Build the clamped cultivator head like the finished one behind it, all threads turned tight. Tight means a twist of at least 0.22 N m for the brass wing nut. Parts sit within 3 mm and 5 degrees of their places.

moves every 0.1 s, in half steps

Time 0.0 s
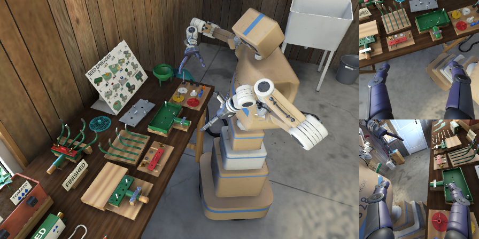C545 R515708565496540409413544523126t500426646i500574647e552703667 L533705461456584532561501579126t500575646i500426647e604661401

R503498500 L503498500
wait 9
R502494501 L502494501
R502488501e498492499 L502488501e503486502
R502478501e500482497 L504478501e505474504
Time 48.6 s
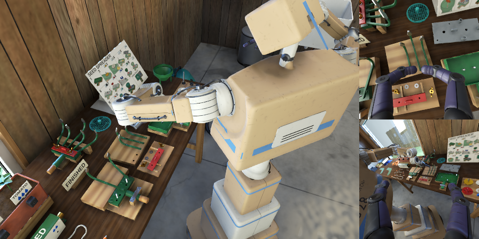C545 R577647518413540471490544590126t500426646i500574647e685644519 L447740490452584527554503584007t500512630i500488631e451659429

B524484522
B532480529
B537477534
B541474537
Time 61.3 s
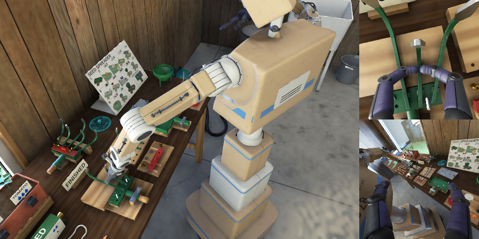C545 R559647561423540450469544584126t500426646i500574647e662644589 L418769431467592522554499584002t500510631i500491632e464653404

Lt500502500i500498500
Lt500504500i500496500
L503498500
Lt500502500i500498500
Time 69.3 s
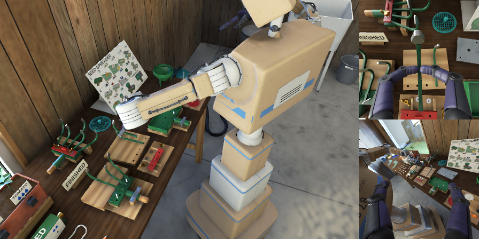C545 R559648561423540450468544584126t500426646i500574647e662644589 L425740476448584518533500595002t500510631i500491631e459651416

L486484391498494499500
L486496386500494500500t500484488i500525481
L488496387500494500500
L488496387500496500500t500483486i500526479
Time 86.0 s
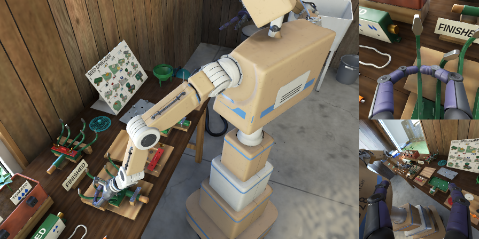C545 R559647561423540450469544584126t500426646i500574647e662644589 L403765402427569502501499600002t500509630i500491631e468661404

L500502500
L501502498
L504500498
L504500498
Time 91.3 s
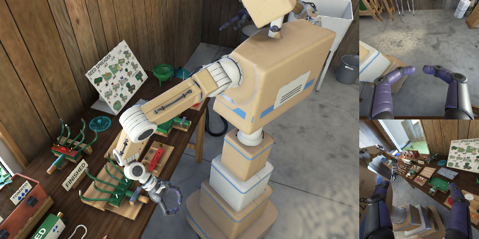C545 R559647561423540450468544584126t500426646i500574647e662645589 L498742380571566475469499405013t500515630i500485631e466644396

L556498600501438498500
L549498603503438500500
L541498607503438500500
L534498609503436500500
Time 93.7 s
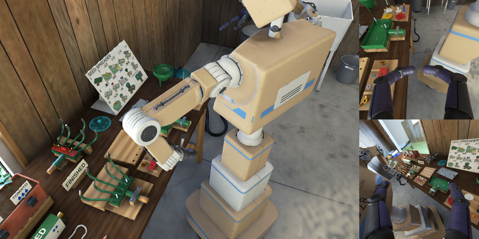C545 R559647561423540450468544584126t500426646i500574647e662645589 L505742451530564571592500461013t500515630i500485631e468643392

L500500500 B520522500
B529533499
B535541499
B538546499
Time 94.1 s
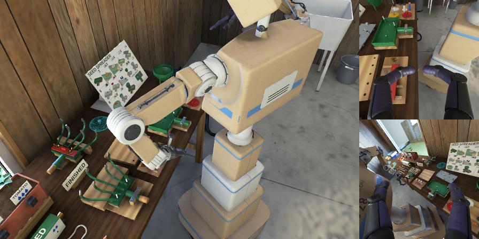C545 R543647562423540450469544584126t500426646i500574647e645645590 L489742452530564571592500461013t500515630i500485631e452643394

L498498499 B538545500
B535540500
B530534500
B519522500
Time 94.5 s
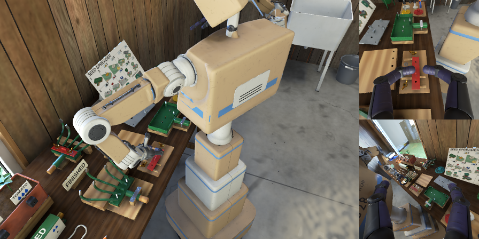C545 R519648563423541451469544584126t500426646i500574647e624645591 L465742453530564571592499461013t500515630i500485631e430643395

B509511500
hold
hold
hold
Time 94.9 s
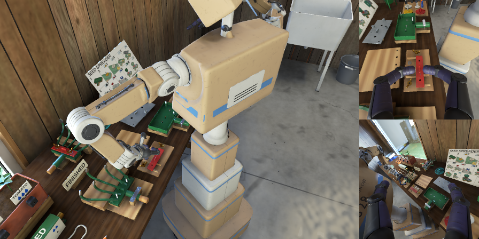C545 R518647563423540451469544584126t500426646i500574647e621644591 L463742453530564571592500461013t500515630i500485631e426643395

hold
hold
hold
hold
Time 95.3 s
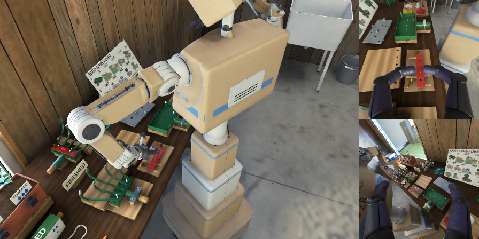C545 R516648563423540450469544584126t500426646i500574647e620645592 L462742454530564571592499461013t500515630i500485631e426643395

hold
hold
hold
L503520500
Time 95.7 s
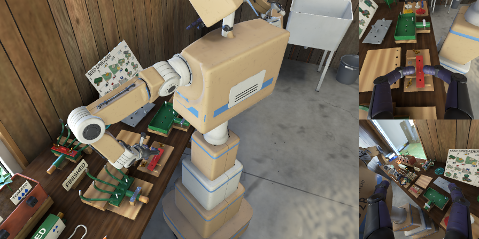C545 R517647563423540451469544584126t500426646i500574647e620645591 L463742453530564571592499461013t500515630i500485631e426643395

L503544500
L503558500
L501560498
L502554497
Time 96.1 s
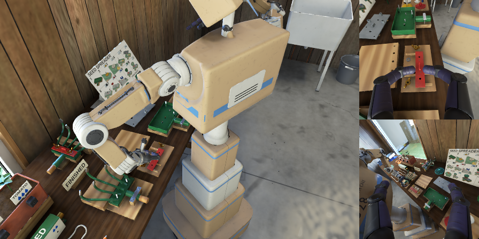C545 R517647563423540451469544584126t500426646i500574647e620645591 L463753453530564571592499461013t500515630i500485631e427654398

L503540500
L503522500
hold
L503498500499500502500
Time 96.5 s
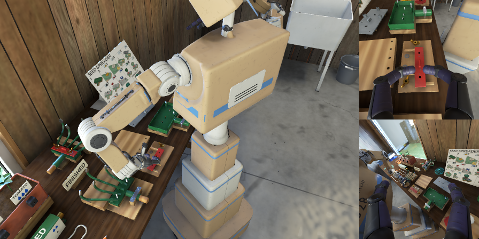C545 R517647563423540451469544584126t500426646i500574647e620645591 L463759453530564571592499461013t500515630i500485631e428659400

hold
hold
L507512510
L512526524
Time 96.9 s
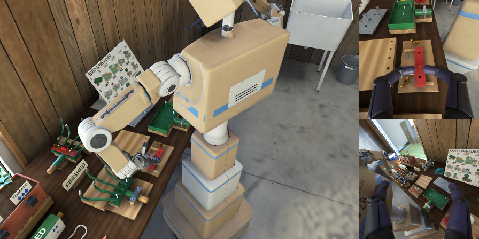C545 R517647563423540451469544584126t500426646i500574647e620645591 L463760454530564570592500461013t500515630i500485631e428660400

L516538532
L517542535502498501500
L516542529
L512536521
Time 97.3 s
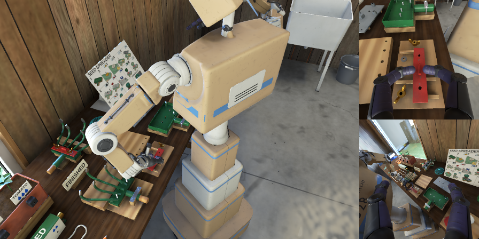C545 R517648563423540451469544584126t500426646i500574647e620645591 L466769461529564571592500462013t500515630i500485631e431670405

L506528512499500502500
L505520506
hold
L503502500
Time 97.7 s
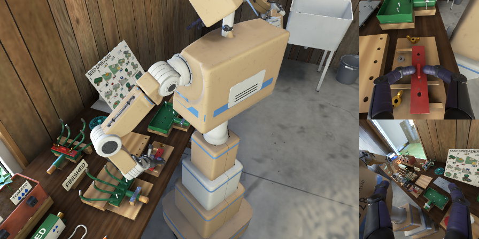C545 R517647563423540451469544584126t500426646i500574647e620645591 L467773463529564571592500462013t500515630i500485631e433674407

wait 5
L500498497
hold
hold
hold
Lt500494500i500506500
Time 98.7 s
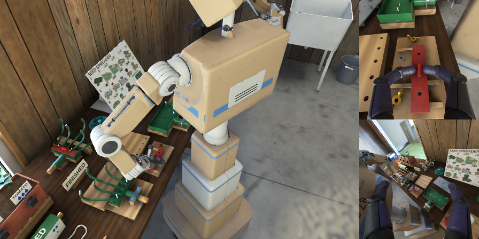C545 R517648563423540451469544584126t500426646i500574647e620645591 L467773463529564571592501462013t500515630i500485631e433674406

hold
Lt500494499
Lt500501499i500506499
Lt500501499i500502499
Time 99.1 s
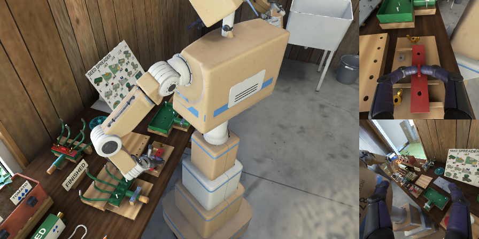C545 R517647563423540451469544584126t500426646i500574647e620645591 L467773463529564571592501462003t500511630i500490631e433674406

Lt500494496i500511493
Lt500486491i500518486
Lt500483488i500524480
Lt500487492i500519486
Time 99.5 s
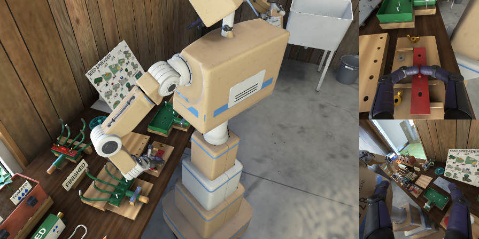C545 R517647563423540450469544584126t500426646i500574647e620645591 L467774463529564571592501462001t500510629i500492630e433674407

Lt500490494i500516490
Lt500493496i500512493
L500496500
hold
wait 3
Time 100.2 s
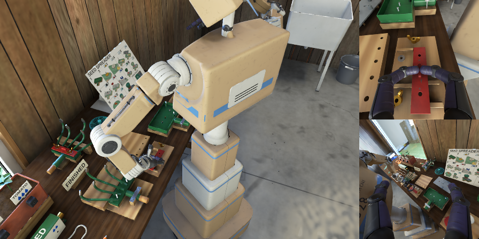C545 R517647563423540451469544584126t500426646i500574647e620645591 L467773463529564571592501462001t500510630i500492630e433674407

L501496498
L501492498
L501486498
L501478498
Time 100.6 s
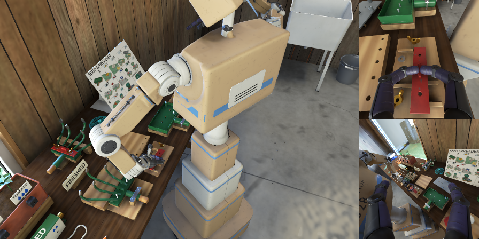C545 R517647563423540451469544584126t500426646i500574647e620645591 L467772463529564571592501462001t500510630i500492630e432673406

L503470500
L501464498
L501468498t500491494i500514491e484474498
L502480497t500489493i500517489
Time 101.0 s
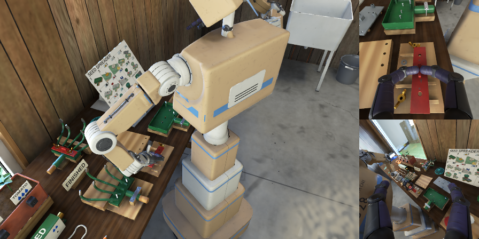C545 R517647563423540451469544584126t500426646i500574647e620645591 L467766463529564571592501462001t500510630i500492630e430668405

Lt500488491i500519486
Lt500486490i500521484
Lt500485489i500523482
L502484501t500484488i500525481
L500462500t500483488
